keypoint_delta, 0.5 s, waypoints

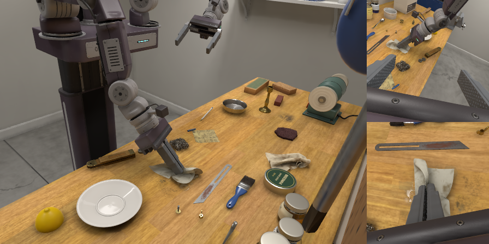R 16 477 578, 59 78 -20, -32 0 -95, 2. L 48 215 951, -39 44 -81, -91 -8 40, 110. Camera 1395, 3 49 87, 100 -6 0

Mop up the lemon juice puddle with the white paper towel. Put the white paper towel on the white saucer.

R517501487501500503498500495 L500500499499500500499500500
